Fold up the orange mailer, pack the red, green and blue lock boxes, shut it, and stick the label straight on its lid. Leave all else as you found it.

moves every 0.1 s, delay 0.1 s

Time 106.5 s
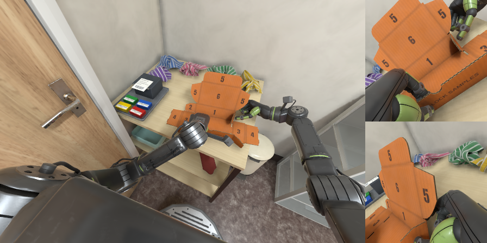C551 R559618361412547488486500599018t515524624i515570625m506544571r490540562l479539557e589591270 L520622339507598521471522407000t515459624i523447626m507447624r490457556l478459551e445619290

R500499500m500500502r500499503
Rl500500502
Rm500500502r500501501
R503499498500503500500t500497500i500502500r500501501
R510499495500508500500m500499501r500501501
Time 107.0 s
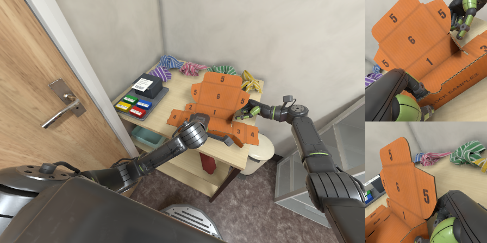C551 R560618361413547488487500599018t515524624i515570625m506544573r490540565l479539560e589592269 L520622339507598521471522407000t515459624i523447626m507447624r490457556l478459551e445619290

R518499491500514500500t500494500i500505500
R526498488500517500500e522515461
R527497482500516500500t500495500i500504500
R520498475500512501500
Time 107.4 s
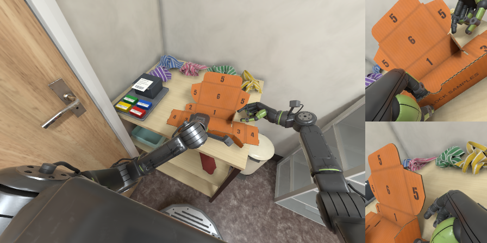C551 R569617358412547507508500600025t515519624i515575625m506543574r490540566l479539560e598598253 L520622339507598521471522407000t515459624i523447626m507447624r490457556l478459551e444619290

R512501465500511501500i500502500
R507502454500513500500
R501501447500512500500
R491499447
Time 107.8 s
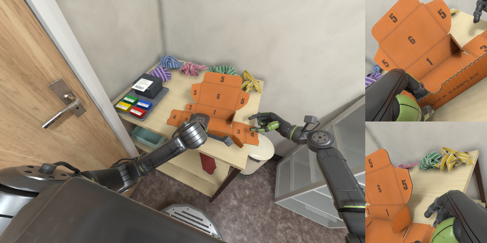C551 R574618341415547524527500596029t515516624i515577625m506543574r490540566l479539560e605602227 L520622339507598521471522407000t515459624i523447626m507447624r490457556l478459551e444619290

R484499449
R481500449
R478500452e507485455
R473502459
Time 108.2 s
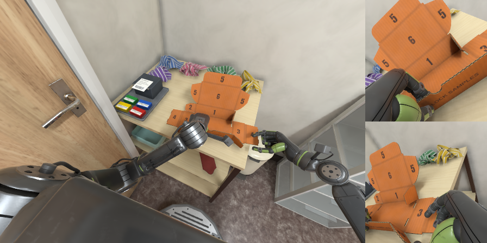C551 R568619318416547527530500595029t515516624i515577625m506543574r490540566l479539560e608598204 L520622340507598521471522407000t515459624i523447626m507447624r490457556l478459551e444619290

R471503473
R472502493
R481502515 L499507500
R498501537
